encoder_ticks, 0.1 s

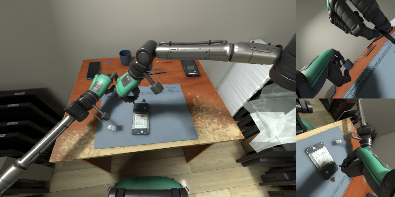R joints 98 21 -100 94 98 -55 -45, 457 65 849, 25 -13 -96, -34 92 -21, 0, tips 16 37 125, 21 49 123, 4 52 123, -9 33 67, -19 34 62. L joints 9 39 -22 106 -18 -4 46, 574 161 824, 74 -24 -63, -53 37 -76, 11, tips 17 -29 106, 18 -65 108, 7 -44 74, -10 -40 66, -21 -39 60. Torso joints 217. Base. Head 0 44. Camera 148 0 1258, 60 0 -80, 0 -100 0
3161,2288,908,3122,3158,1427,1534,0,16,37,125,21,49,123,4,52,123,-9,33,67,-19,34,62,2150,2490,1794,3257,1838,2007,2569,11,17,-29,106,18,-65,108,7,-44,74,-10,-40,66,-21,-39,60,217,0,0,2048,2050,2548

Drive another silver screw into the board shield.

3115,2253,964,3022,3275,1284,1122,0,15,41,123,21,47,122,4,50,122,-9,32,68,-19,33,63,2150,2490,1794,3257,1838,2008,2569,11,17,-28,106,18,-65,108,7,-44,74,-10,-40,66,-21,-39,60,217,0,0,2048,2050,2547
